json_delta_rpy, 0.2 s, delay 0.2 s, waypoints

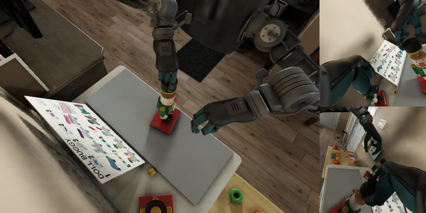R 417 93 315, 11 12 -99, 67 73 17, 34, tips 15 13 124, 15 80 125, 6 45 63, -10 43 56. L 486 276 340, 29 -12 -95, -71 63 -30, 27, tips 15 -26 124, 24 -68 126, 6 -68 125, -10 -40 66. Base. Camera 716 308 817, -36 -31 -88, -67 74 2

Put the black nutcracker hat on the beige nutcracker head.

{"right": {"position": {"x": -0.1, "y": 0.1, "z": -24.4}, "rotation": {"roll": 0.6, "pitch": -0.4, "yaw": 0.5}, "grip": 0.20, "thumb": {"thumb_x": 2.3, "thumb_y": 22.7, "thumb_z": -4.0}, "index": {"index_x": 2.1, "index_y": -22.5, "index_z": -4.0}, "ring": {"ring_x": 0.0, "ring_y": 0.0, "ring_z": -0.1}}, "left": {"position": {"x": 0.3, "y": -0.1, "z": -0.1}, "grip": 0.29, "thumb": {"thumb_x": 0.2, "thumb_y": -0.1, "thumb_z": 0.0}, "index": {"index_x": 0.1, "index_y": 0.0, "index_z": 0.0}, "ring": {"ring_x": 0.0, "ring_y": 0.0, "ring_z": 0.1}}, "base": {"forward": -0.7, "left": 0.0, "turn_left": 0.0}}
